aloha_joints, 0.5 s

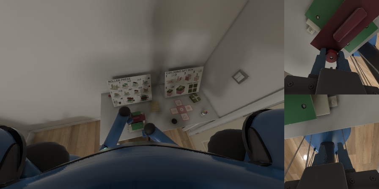R joints -46 -22 114 0 -92 38, 229 -61 93, 0 0 -100, 14 -99 0, 28. L joints -25 -11 111 0 -100 -27, 340 95 128, 0 0 -100, -78 -62 0, 27. Torso joints 829. Base. Camera 99 -4 941, 53 -3 -85, -6 -100 0
[-0.434, -0.192, 1.943, 0.000, -1.752, -0.463, 0.29, -0.808, -0.389, 1.990, -0.003, -1.601, 0.665, 0.29, 0.829, 0.000, 0.000, 0.000]

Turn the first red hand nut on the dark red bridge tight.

[-0.434, -0.191, 1.947, -0.001, -1.757, -1.562, 0.00, -0.808, -0.390, 1.990, -0.003, -1.600, 0.666, 0.29, 0.830, 0.000, 0.000, 0.000]
